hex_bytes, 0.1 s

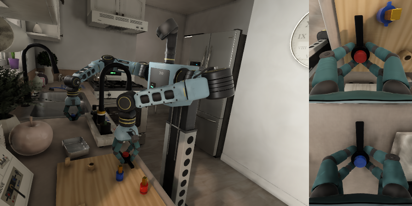R -464 380 982, 0 100 1, 87 0 49, 12, tips 19 -14 130, 19 14 130, -19 15 130, -19 -16 130. L -80 366 581, 0 100 1, -88 0 -48, 19, tips 20 17 131, 19 -19 131, -19 -9 129, -19 8 129. Base. Camera 412, 2 24 97, 100 -9 0

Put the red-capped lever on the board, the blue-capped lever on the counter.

8037F9829800800800FFF8008008008008008008008008008008008008037FD82B800800800F5B800800800800800800800800800800800800800800800
